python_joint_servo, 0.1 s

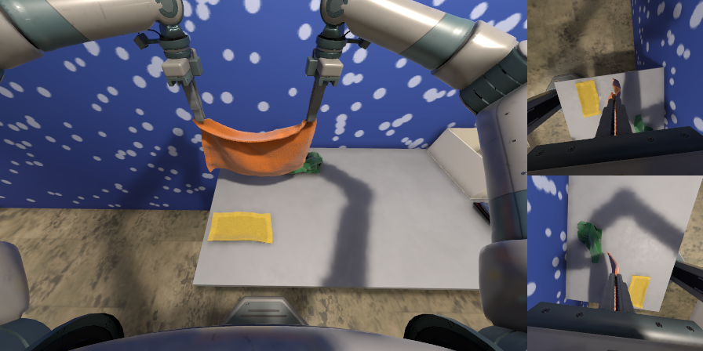R joints 102 30 -82 89 101 -102 -29, 642 -146 394, 0 3 -100, -100 0 0, 4. L joints 113 35 -101 90 110 -92 -37, 643 207 392, 0 -4 -100, 100 0 0, 4. Torso joints 748. Base. Head 0 49. Camera 135 5 690, 66 0 -75, 0 -100 0
right.servo_j([1.784, 0.527, -1.439, 1.552, 1.765, -1.776, -0.506])
right.gripper.move(0.004)
left.servo_j([1.979, 0.620, -1.755, 1.569, 1.914, -1.598, -0.641])
left.gripper.move(0.004)
torso.move(0.748)
base.move(0.000, 0.000, 0.000)
head.move(0.002, 0.850)

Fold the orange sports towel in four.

right.servo_j([1.784, 0.525, -1.439, 1.550, 1.766, -1.777, -0.507])
right.gripper.move(0.000)
left.servo_j([1.980, 0.620, -1.756, 1.568, 1.913, -1.599, -0.642])
left.gripper.move(0.000)
base.move(0.001, -0.038, 0.000)
head.move(0.002, 0.849)
